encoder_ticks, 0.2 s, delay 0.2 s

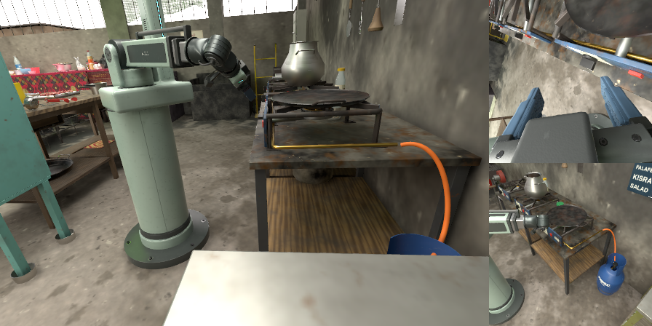R joints -10 88 7 21 52 -101 -56, 492 253 849, -35 72 -59, 82 -7 -57, 83. Camera 1225 -344 954, -73 56 -39, 63 77 -6
1929,3045,7,21,2641,899,1408,83

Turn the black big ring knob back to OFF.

1955,2943,2,13,2761,914,1467,80
